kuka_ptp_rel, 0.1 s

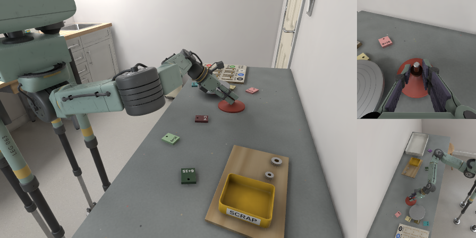R joints 1 105 -93 113 52 -73 -93, 634 485 49, 62 45 -64, 58 -81 0, 26. Torso joints 594. Camera 891 -302 452, -47 71 -53, 85 53 -5

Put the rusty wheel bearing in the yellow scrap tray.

PTP_REL {A1 0.02, A2 0.16, A3 0.24, A4 -0.07, A5 0.29, A6 -0.05, A7 -0.20}
GRIP(0.0)
